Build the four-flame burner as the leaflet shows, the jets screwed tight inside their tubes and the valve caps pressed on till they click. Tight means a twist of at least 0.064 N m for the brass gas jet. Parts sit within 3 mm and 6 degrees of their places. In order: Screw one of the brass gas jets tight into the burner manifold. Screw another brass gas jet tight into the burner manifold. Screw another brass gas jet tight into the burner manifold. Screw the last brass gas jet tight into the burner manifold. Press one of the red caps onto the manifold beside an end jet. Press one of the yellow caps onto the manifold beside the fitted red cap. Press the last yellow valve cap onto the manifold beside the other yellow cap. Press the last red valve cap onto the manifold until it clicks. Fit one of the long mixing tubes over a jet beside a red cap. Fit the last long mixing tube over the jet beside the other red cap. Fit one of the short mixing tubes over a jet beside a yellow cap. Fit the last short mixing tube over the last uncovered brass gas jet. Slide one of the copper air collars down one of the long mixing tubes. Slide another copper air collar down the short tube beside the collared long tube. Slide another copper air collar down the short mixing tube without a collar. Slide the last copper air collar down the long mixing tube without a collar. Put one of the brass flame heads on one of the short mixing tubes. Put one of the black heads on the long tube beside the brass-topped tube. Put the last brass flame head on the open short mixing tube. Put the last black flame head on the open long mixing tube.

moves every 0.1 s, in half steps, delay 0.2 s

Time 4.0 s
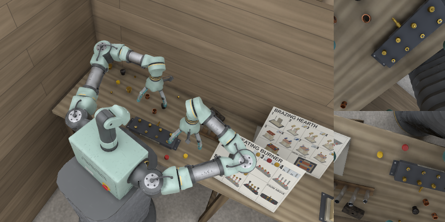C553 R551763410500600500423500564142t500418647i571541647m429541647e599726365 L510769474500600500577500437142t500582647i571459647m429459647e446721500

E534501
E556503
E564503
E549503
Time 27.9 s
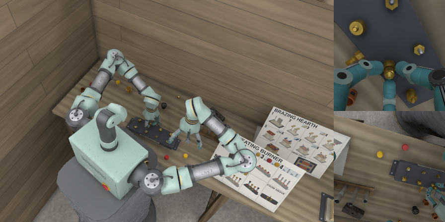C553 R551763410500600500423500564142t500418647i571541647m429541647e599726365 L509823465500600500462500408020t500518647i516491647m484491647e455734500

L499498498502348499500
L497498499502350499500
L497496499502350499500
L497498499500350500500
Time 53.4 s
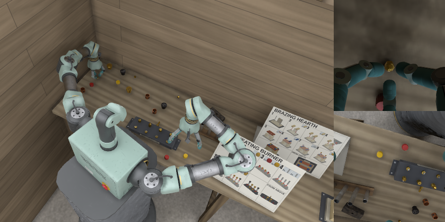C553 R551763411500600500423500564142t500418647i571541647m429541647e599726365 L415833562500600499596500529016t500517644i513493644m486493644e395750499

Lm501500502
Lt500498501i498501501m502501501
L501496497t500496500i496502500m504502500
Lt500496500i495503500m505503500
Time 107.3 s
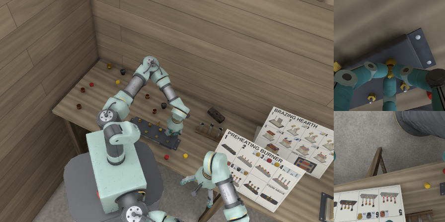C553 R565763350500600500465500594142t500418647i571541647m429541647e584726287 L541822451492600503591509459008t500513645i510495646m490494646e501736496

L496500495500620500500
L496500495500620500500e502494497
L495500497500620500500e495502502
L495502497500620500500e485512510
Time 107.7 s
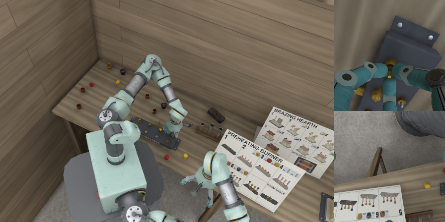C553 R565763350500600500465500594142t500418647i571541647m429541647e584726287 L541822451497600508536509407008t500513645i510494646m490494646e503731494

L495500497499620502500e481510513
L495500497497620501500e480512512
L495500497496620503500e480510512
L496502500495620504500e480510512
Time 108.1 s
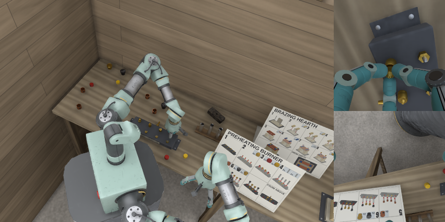C553 R565763350500600500465500594142t500418647i571541647m429541647e584726287 L541822450502600509477509403008t500512645i510494646m489494646e501731495

L496502500497620505500
L496502500496620507500e491508504
L497500498498620508500
L497502498498620508500
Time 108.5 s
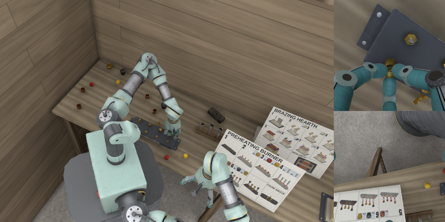C553 R565763350500600500465500594142t500418647i571541647m429541647e584726287 L541822450506600504416507446008t500512645i510494646m489494646e498732497

L497502498501620507500
L497502498501614507500t500495498i494504497m507505497
L497502498502580505500t500498499i498501499m503502499
Lt500501500i501500500m500499500
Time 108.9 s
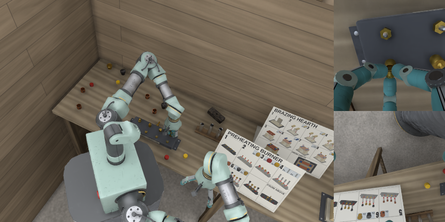C553 R565763350500600500465500594142t500418647i571541647m429541647e584726287 L541822450503600500401503512008t500512645i509494646m489494646e498730497

L496502500501510503500t500502500i502499500m499499500
L496500500499492502500t500502499i503499500m498498499
L497500501500450500500t500502500i502499500
L498498499500404500500t500500499
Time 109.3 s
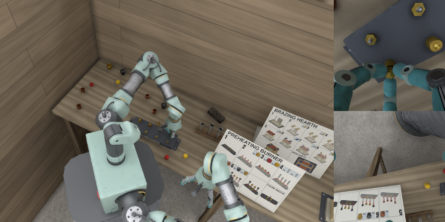C553 R565763350500600500465500594142t500418647i571541647m429541647e584726287 L541822450500600500411500545011t500514645i511493646m487494647e499728495

L498498499500370500500t500499500
L498496499500356500500t500500501i502499500m499499500
L498496499500354500500t500502502i503499501m499499501
L498498499500352500500t500502501m499499501
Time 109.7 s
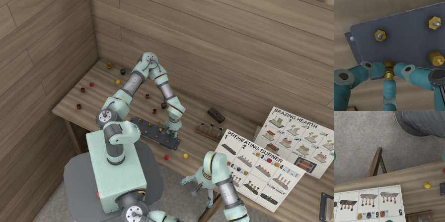C553 R565763350500600500465500594142t500418647i571541647m429541647e584726287 L540823450500600500400500504014t500515645i512493646m486492646e499731496

L498498499500354500500
L498498499501352498500t500501500i501499500
L498498499501352498500t500501500
L497498496500352500500
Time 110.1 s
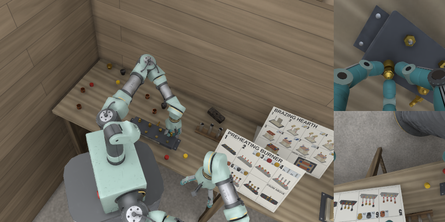C553 R565763350500600500465500594142t500418647i571541647m429541647e584726287 L540823450500600500431500428018t500517646i515492647m485491647e496736498

L497498498500354500500
L498498499500354500500
L498498499500352500500
L499498497500352500500
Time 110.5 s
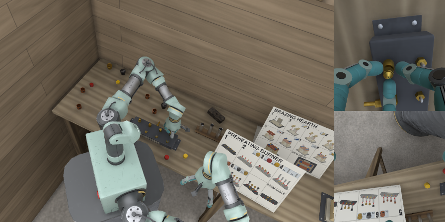C553 R565763350500600500465500594142t500418647i571541647m429541647e584726287 L540823450500600500509500400020t500518646i516491646m485491647e495742499

L498496499500352500500e498528499
L498498499500354500500
L498498499500352500500
L498498499500352500500
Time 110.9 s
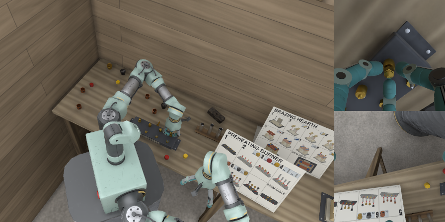C553 R565763350500600500465500594142t500418647i571541647m429541647e584726287 L540823450500600500581500441020t500518646i516491646m485491647e493748500

L498496499502352501500
L498498499502354501500
L499498497500354500500
L499498497500354500500
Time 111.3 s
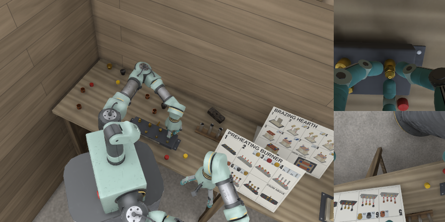C553 R565763350500600500465500594142t500418647i571541647m429541647e584726287 L540823450500600500597500522020t500518646i516491646m485491647e492753500

L498498499500352500500
L498498499500352500500e495530497
L497498498500352500500
L498496499500360500500t500497500i497502500m504502500
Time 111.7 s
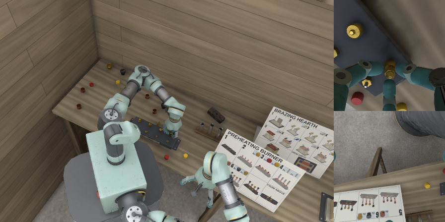C553 R565763350500600500465500594142t500418647i571541647m429541647e584726287 L541823450500600500548500588020t500518646i516491646m485491647e491759500

L497498498500398500500t500496500i496502500
L498498499500442500500t500496500i496502500m505503500
Lt500496500i496503500m505503500
L499498497500492500500t500496500i496503500m500500499
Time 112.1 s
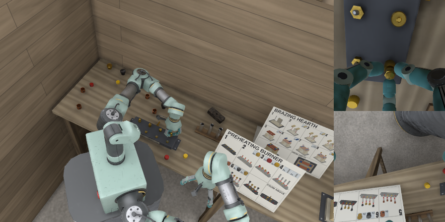C553 R565763350500600500465500594142t500418647i571541647m429541647e584726287 L540822450500600499477501597016t500516646i514492647m486492647e489764499

L498498499500496500500t500501500i496503500m500500499
L498498499500496500500t500498498i497501498m505504497
L498498499t500494497i494503496m510506496
Lt500493497i493504495m510507495
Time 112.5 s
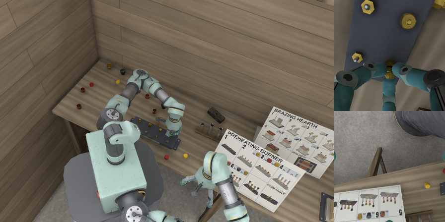C553 R565763350500600500465500594142t500418647i571541647m429541647e584726287 L540822450500600499461501592011t500514647i511494647m488492647e489764499

hold
hold
L497498498500546500500
L497498498500594500500
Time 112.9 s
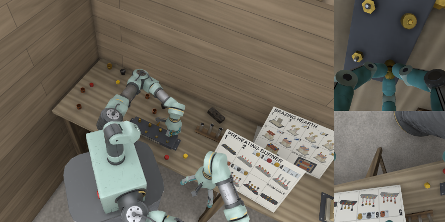C553 R565763350500600500465500594142t500418647i571541647m429541647e584726287 L541823450500600499460501592009t500513646i510495646m489493647e489765499

L498498499500634500500
L498498499500646500500
L498498499501650498500t500492497i492505496m511505495
L498498499501650498500t500492496i491506495m512506494
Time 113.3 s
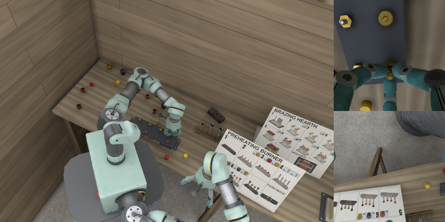C553 R565763350500600500465500594142t500418647i571541647m429541647e584726287 L540823450500600499510501599008t500513646i510494646m489495647e490762499

L499498497501650498500t500491496m513506494
L499498497500650500500e514462499
L499496497500650500500
L497496498500650500500i490506494m511506494
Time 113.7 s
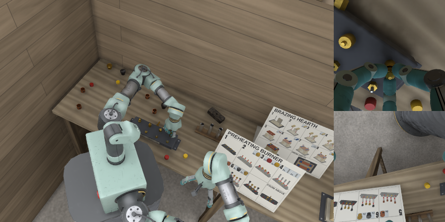C553 R565763350500600500465500594142t500418647i571541647m429541647e584726287 L540823451500600500582500557008t500513646i510494646m490494647e491756500

L497498496500650500500
L497498496500650500500
L497498496500648500500
L497498498500648500500
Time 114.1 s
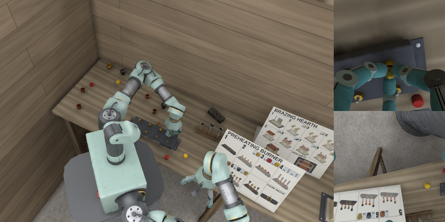C553 R565763350500600500465500594142t500418647i571541647m429541647e584726287 L540823451500600500597500474008t500513646i511494646m490494647e493750500

L497498498500648500500
L497498496500650500500e516464493
L497498496500650500500
L497498496500650500500
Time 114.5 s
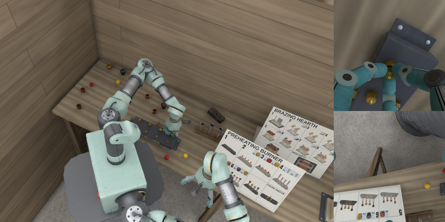C553 R565763350500600500465500594142t500418647i571541647m429541647e584726287 L541823451500600500553500415008t500512646i511494646m490494647e494745500

L497498498500650500500
L497498498500650500500
L497498498500650500500
L497498498500650500500
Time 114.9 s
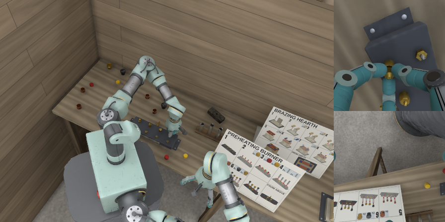C553 R565763350500600500465500594142t500418647i571541647m429541647e584726287 L541823451500600500459500409008t500512646i510494646m490493647e496739499

L497498498500650500500
L497498498500648500500
L497498498500648500500
L497498498500640500500t500494497i492506495m509506495e518466485
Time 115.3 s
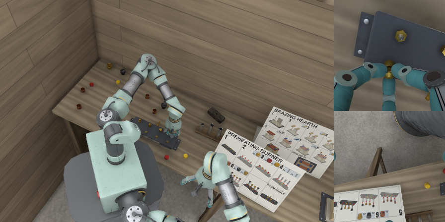C553 R565763350500600500465500594142t500418647i571541647m429541647e584726287 L541823450500600500408500462008t500512646i510494646m490493647e497734498

L498498499500600500500t500498499i497502499m503502499
Lt500501500i501500500m500499500
L498498499500514500500t500502500i502499500m499499500
L498498499500492500500t500503500i503499500m498498500
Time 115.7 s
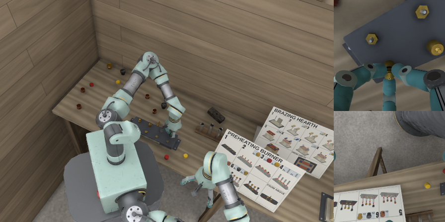C553 R565763350500600500465500594142t500418647i571541647m429541647e584726287 L540823450500600500409501542009t500512646i510493646m488493648e499729496

L498498499500448500500t500504500i504498500m497498500
L498498499500402500500t500503500m497498499
L498498499500366500500
L498498499500354500500t500501500
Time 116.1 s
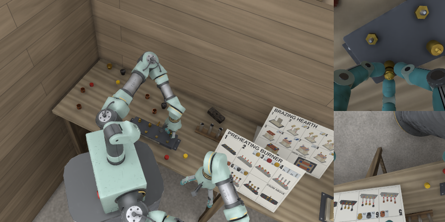C553 R565763350500600500465500594142t500418647i571541647m429541647e584726287 L540823450500600500405500532017t500516646i514492646m486491648e499729496

L498498499500350500500i501500500m499500500
L498498499500350500500
L498496499500348500500
L498496499500348500500
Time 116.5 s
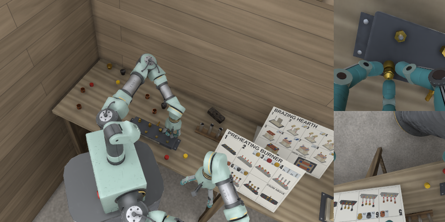C553 R565763350500600500465500594142t500418647i571541647m429541647e584726287 L540823450500600500413500451020t500518646i515491647m484490647e497734498

L498498499500348500500
L498498499500350500500
L498498499500350500500e496526503
L498498499500350500500
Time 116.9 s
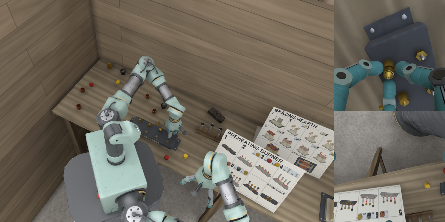C553 R565763350500600500465500594142t500418647i571541647m429541647e584726287 L541823450500600500481500402020t500518646i515491647m484491647e495740499

L499498497500348500500
L497498498500348500500
L498498499500348500500
L498496499502350501500
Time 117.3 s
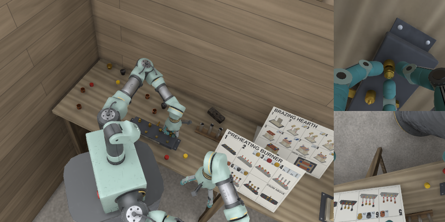C553 R565763350500600500465500594142t500418647i571541647m429541647e584726287 L541823450500600500563500423020t500518646i515491647m484491647e494745500

L498498499502350501500
L499498497502350501500
L498498499500348500500
L498498499501348498500
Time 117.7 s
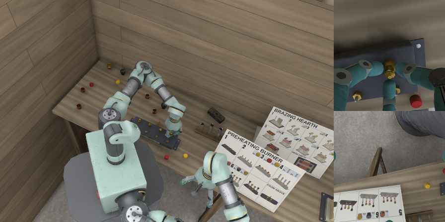C553 R565763350500600500465500594142t500418647i571541647m429541647e584726287 L540823450499600500600501498020t500518646i515491647m484491647e493750500

L498498499501348498500
L497498496500350500500e497530498
L499498497500350500500
L499496497500358500500t500496500i497502500m504502500
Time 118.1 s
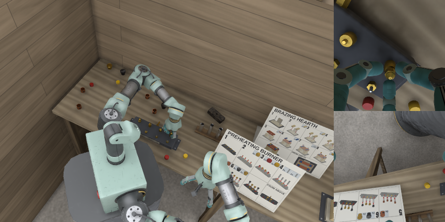C553 R565763350500600500465500594142t500418647i571541647m429541647e584726287 L540823451500600500573500569020t500518646i515491647m484491647e491757500

L498496499500396500500i496502500m504503500
L498496499500440500500t500495500i496502500m505503500
L498498499500476500500t500495500i496503500m505503500
Lt500501500i496503500m505503500
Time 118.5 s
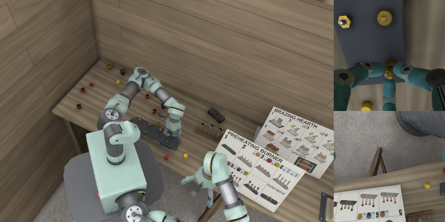C553 R565763350500600500465500594142t500418647i571541647m429541647e584726287 L540823450500600500496500600013t500515647i513492647m487493647e490761499

L497498498500496500500i498501500m501501499
L497500498500496500500t500495498i496502498m505503497
Lt500491497i492504495m509505494
Lt500489496i489506493m513507493
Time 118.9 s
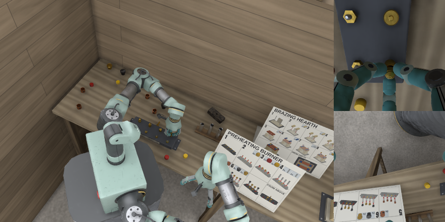C553 R565763350500600500465500594142t500418647i571541647m429541647e584726287 L541823450500600500490500599011t500515647i511494647m488494648e490762499

L498498499
hold
Lt500494497i493504496m508506495
hold
L498498499500526500500m509506495
L498498499500572500500
L498498499500618500500
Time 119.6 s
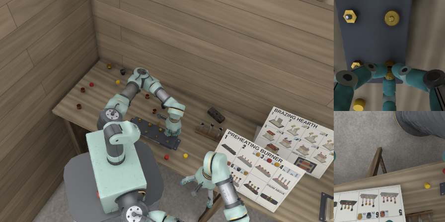C553 R565763350500600500465500594142t500418647i571541647m429541647e584726287 L540823450500600500489500599008t500513647i510494646m489494647e490762499

L498498499500644500500
L497498498500652500500t500493496i492505495m511505494
L497498496500652500500t500492496i491505495m512505494
L497498496500652500500t500491495i490506494m513506493
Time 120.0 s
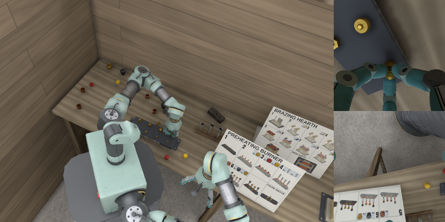C553 R565763350500600500465500594142t500418647i571541647m429541647e584726287 L540823451500600500541500591008t500513647i510494646m489494647e491759500

L497498496500654500500
L499498497500654500500e511458501
L497498496500654500500
L497496496500654500500
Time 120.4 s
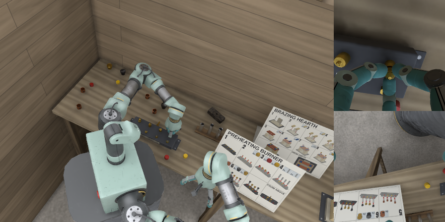C553 R565763350500600500465500594142t500418647i571541647m429541647e584726287 L540823451499600500599501516008t500513646i510494646m490494647e492753500

L497498496500654500500
L497498498500654500500
L497498498498652499500
L497496498500652500500
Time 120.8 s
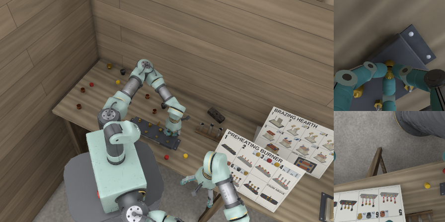C553 R565763350500600500465500594142t500418647i571541647m429541647e584726287 L541823451500600501581501442008t500512646i511494646m490494646e494747500

L497496498500652500500t500491496i489505495m511506494
L497498496500654500500
L497498496500654500500
L497498498500654500500
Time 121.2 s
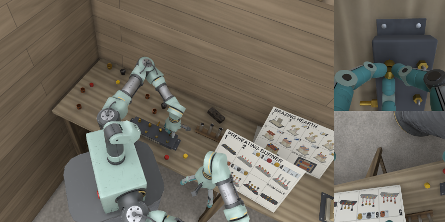C553 R565763350500600500465500594142t500418647i571541647m429541647e584726287 L541823451500600500496501400008t500512646i511494647m490493647e495742499

L498498499500654500500e515462490
L498498499500654500500
L498498499500652500500
L498498499500652500500i489507493
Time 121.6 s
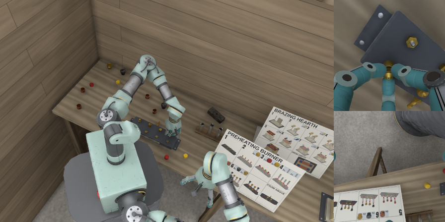C553 R565763350500600500465500594142t500418647i571541647m429541647e584726287 L541823450501600500420500440008t500511646i510493647m490493647e496737498

L498498499500652500500
L498498499500626500500t500496498i495503497m506504497
L497498498500578500500t500499500i500500501m501500500
L498498499502532501500t500501500i502499501m499499500
